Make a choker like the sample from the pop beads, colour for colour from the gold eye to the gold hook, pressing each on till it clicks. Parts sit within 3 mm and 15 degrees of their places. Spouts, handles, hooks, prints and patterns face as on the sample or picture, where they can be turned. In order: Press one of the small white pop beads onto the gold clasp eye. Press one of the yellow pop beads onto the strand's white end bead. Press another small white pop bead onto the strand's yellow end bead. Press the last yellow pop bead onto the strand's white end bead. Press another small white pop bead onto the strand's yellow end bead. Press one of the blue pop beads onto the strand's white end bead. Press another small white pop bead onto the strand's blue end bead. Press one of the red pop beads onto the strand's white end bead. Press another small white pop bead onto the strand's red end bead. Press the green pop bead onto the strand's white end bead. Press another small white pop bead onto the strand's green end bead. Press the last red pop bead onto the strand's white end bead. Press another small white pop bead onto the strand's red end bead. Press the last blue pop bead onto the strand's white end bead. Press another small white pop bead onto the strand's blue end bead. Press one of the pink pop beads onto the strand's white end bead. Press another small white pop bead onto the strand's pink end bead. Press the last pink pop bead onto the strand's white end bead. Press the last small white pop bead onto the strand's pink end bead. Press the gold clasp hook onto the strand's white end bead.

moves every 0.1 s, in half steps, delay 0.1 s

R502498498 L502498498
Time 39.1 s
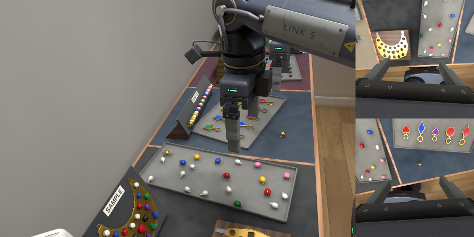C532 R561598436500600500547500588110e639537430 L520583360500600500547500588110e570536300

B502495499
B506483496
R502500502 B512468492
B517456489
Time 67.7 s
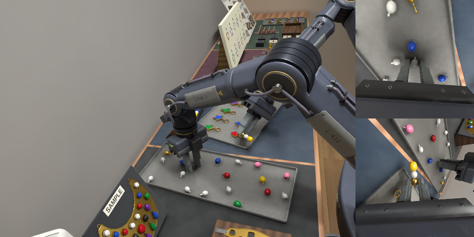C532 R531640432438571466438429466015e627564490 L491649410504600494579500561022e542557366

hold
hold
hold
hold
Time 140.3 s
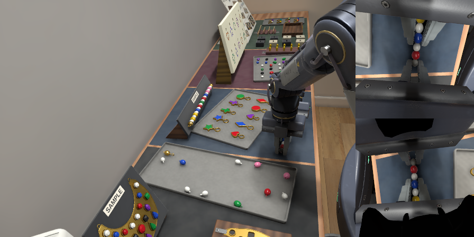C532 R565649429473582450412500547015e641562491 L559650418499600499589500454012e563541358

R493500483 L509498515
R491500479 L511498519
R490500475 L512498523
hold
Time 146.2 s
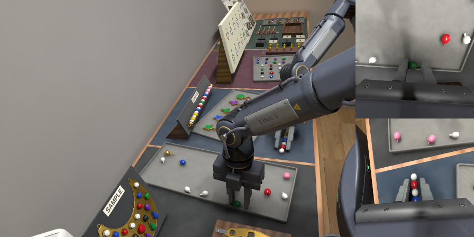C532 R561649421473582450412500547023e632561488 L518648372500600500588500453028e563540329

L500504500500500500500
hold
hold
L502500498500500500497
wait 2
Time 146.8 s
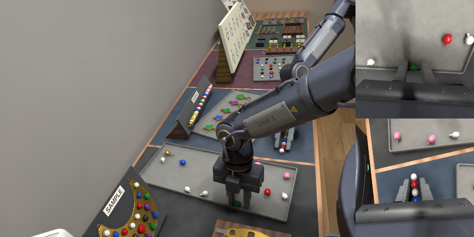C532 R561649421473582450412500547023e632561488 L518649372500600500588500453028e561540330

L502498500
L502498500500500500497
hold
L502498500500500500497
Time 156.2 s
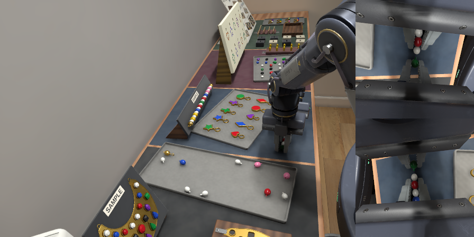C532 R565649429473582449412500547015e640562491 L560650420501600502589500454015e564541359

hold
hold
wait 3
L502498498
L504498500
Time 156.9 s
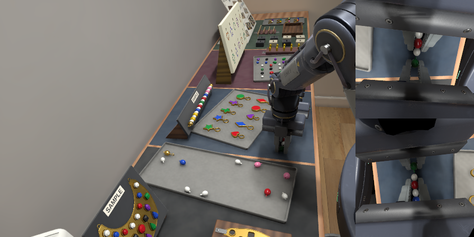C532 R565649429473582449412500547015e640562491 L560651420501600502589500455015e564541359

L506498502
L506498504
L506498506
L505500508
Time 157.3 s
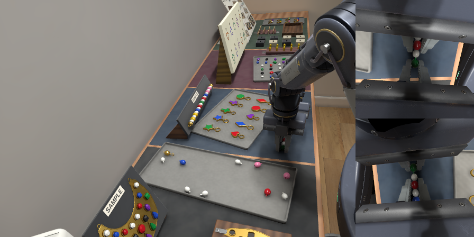C532 R565649429473582449412500547015e640562491 L561650421501600502589500455015e564541360

R498500494 L507500509
R497500490 L507498509
R495500486 L509498513
R493500481 L511496517
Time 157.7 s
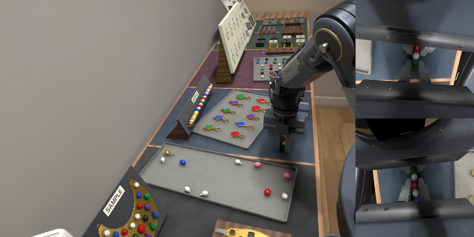C532 R565649429473583450412500548015e640562490 L561651422500600500589500455015e564541361

R492500477 L513496521
R490502473 L514496525
hold
R490502473
hold
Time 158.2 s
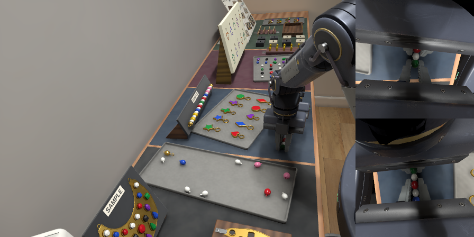C532 R565649429473583450412500548015e640561490 L561651422500600499589500455015e564542362

hold
R493500481 L511496517
R497500488 L507496511
R498500494 L504498504
R500500498 L502498498
hold
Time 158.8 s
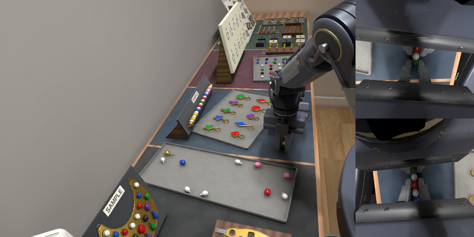C532 R565649429473582450412500548015e640561490 L561651422500600501589500455015e564541362

R500500498 L500498496
hold
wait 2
L500498498500500500510
L500498498500500500507
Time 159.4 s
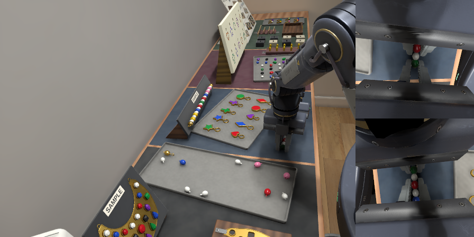C532 R565649429473582449412500547015e640562491 L561651422501600502589500455015e564541361

hold
hold
L502494498
L500484496
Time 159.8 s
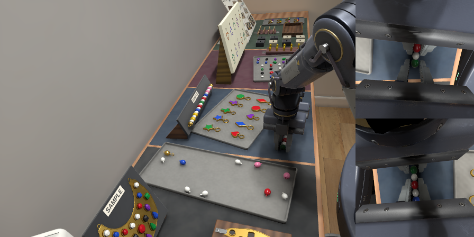C532 R565649429473582449412500547015e640562491 L561650422501600501589500455022e564541361

L497472492
L493460485500498500500
L485460485500490500500
L475470488500478500500
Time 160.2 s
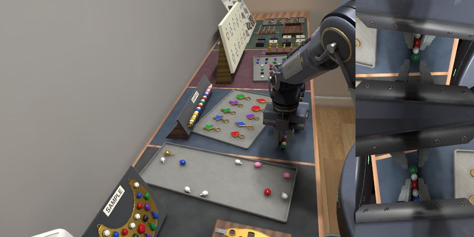C532 R565649429473582449412500547015e640562491 L560644420501600502590500456022e565540357

L460484493500460498500
L450494498500442498500
L442498502500430500500
L442498502500428500500
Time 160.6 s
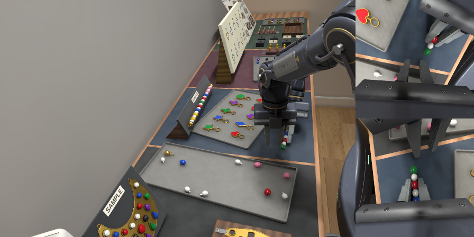C532 R565649429473582449412500547015e640562491 L551641419501600502599499486022e565539354

L440498502502426500500
L438500504502426500500
L438500504500426498500
L438500504500426498500
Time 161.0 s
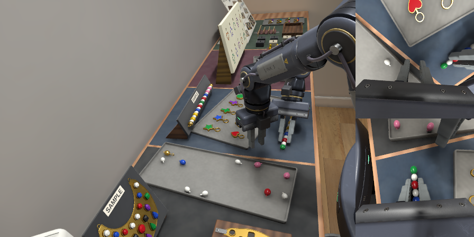C532 R565649429473582449412500547015e640562491 L539641420500600503593499538022e564540356

L438500502502426498500
L438498504502426500500e498508528
L436498503500424498500
L440498504500426498500
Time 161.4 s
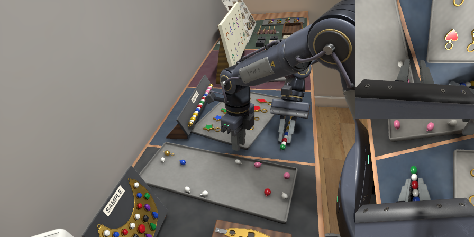C532 R565649429473582450412500547015e640562491 L525641421500600503561497579022e562542361

L440500502502426498500
L438498504502424500500
L438500504502424498500
L438500504502426498500
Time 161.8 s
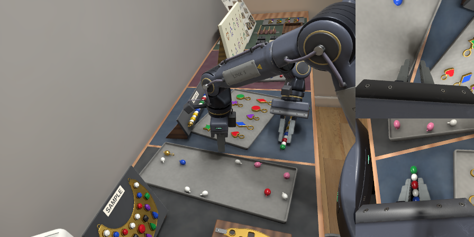C532 R565649429473582449412500547015e640562491 L513641422500600504512496599022e560545367

L436500501502424498500
L440498504502426498500
L440498504502426496500
L438498504502424496500
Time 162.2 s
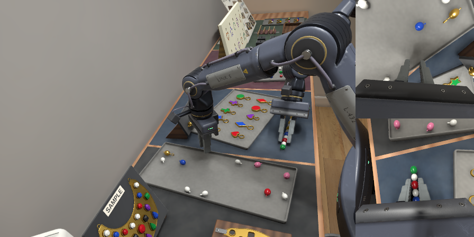C532 R565649429473582449412500547015e640562491 L500641422499600505460495592022e557550373

L438498504502426496500
L440500504502426498500
L440500502500426498500
L438500502502426496500
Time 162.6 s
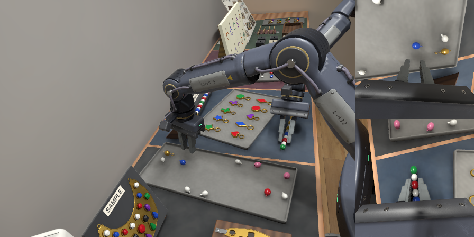C532 R565649429473582450412500547015e640562491 L487641423499600506419496558022e551557379

L438500504502426496500
L438500504502424496500
L442502504502428496500
L450502502502438498500
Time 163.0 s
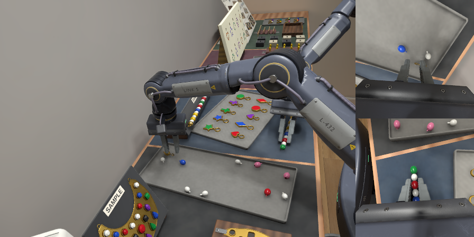C532 R565649429473582449412500547015e640562491 L474642424499600506400499510022e544567384

L460504501502452498500
L478502500502472500500
L490500497500486500500
hold
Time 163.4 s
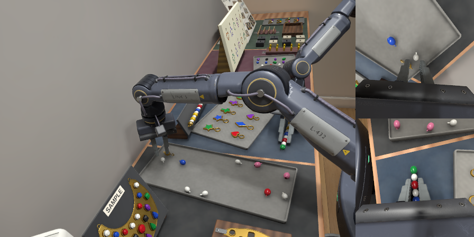C532 R565649429473582450412500547015e640562491 L467642424499600507402500480022e538575385

hold
hold
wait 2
L500506498
L500516498
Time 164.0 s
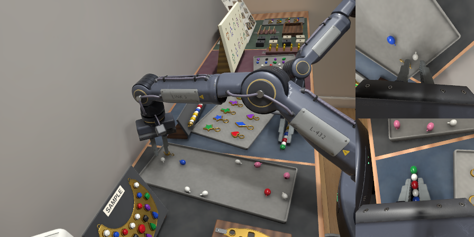C532 R565649429473582450412500547015e640562491 L467642424499600507402500479022e538576386

L500526496500502500500
L502530496
L502526498
L502516500
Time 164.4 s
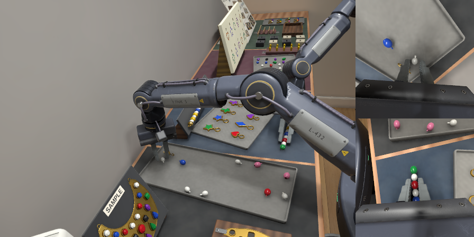C532 R565649429473582450412500547015e640562491 L466648424499600506402500480022e537577386

hold
hold
hold
L502498498500502500478
hold
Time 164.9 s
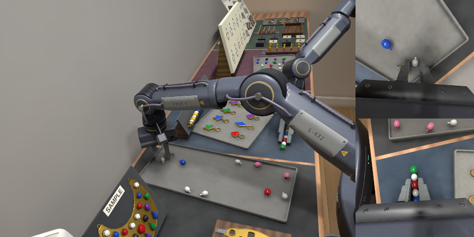C532 R565649429473582450412500547015e640562491 L467649424499600506402500480022e537578386

hold
hold
hold
hold
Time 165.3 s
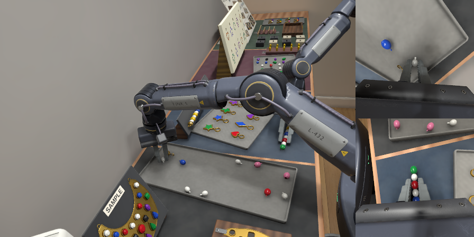C532 R565649429473582450412500547015e640562491 L467649424499600506402500481013e537578386

hold
hold
hold
hold
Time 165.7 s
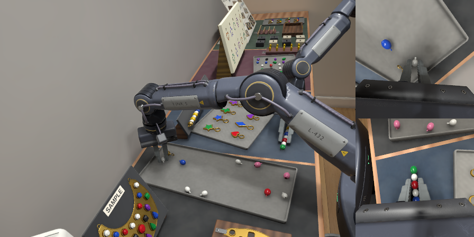C532 R565649429473582450412500547015e640562491 L467649424499600506402500481012e537578386

hold
hold
hold
L500490498
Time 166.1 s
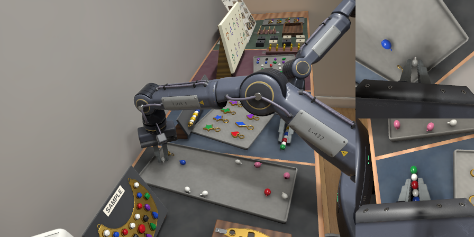C532 R565649429473582450412500547015e640562491 L467649424499600506402500481012e537578386

L500480498
L502468498
L508462497500506500500
L518468495500520502500
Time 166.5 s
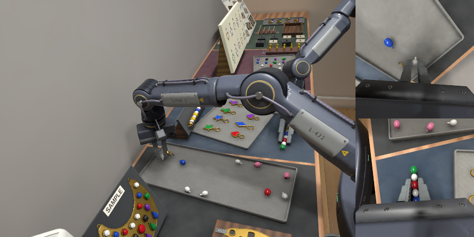C532 R565649429473582450412500547015e640562491 L467645424499600506402500481012e537577386

L532480494500538502500
L549490493500556504500
L557496490498568504500
L565498489498576504500
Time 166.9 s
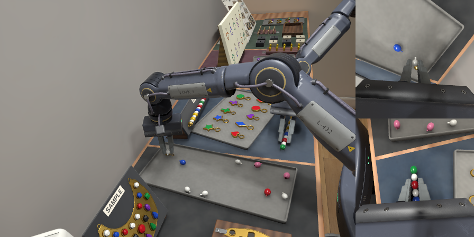C532 R565649429473582449412500547015e640562491 L474641423499600507401498511012e542569384

L565498489498578504500
L565498489498580504500
L565498489498580504500
L565500489498578504500e530464478
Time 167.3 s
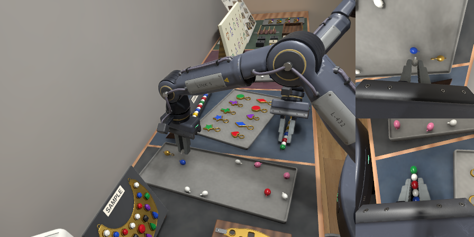C532 R565649429473582450412500547015e640562491 L487641421499600506421496561012e550558379

L565498489498578504500
L563498488496576502500
L565498489496578502500
L565500491498580502500
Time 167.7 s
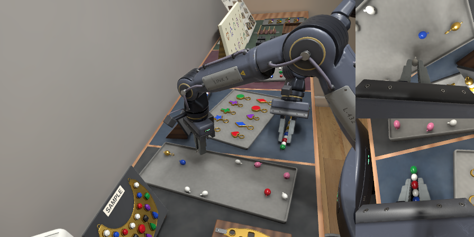C532 R565649429473582449412500547015e640562491 L500641420499600504465496594012e556550374

L563498490500578502500
L563498488498578502500
L565498489498578502500
L565498491498576502500
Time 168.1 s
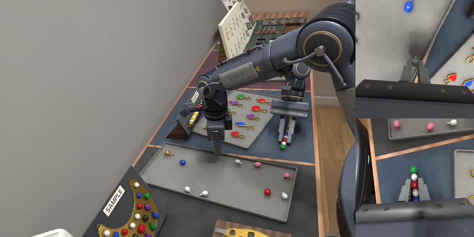C532 R565649429473582450412500547015e640562491 L513641418499600503520497598012e560545367

L565498491498578502500
L563500490498578502500
L563500488498576502500
L563498488498576500500
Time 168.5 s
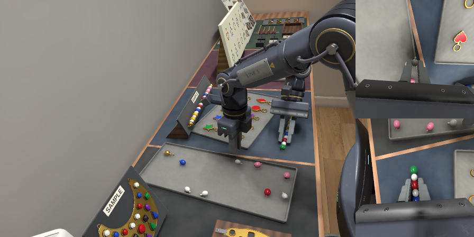C532 R565649429473582449412500547015e640562491 L526641417499600502569499573012e562542360

L565498489498578500500
L563500488498578500500
L565500489500578500500
L565498491500578500500
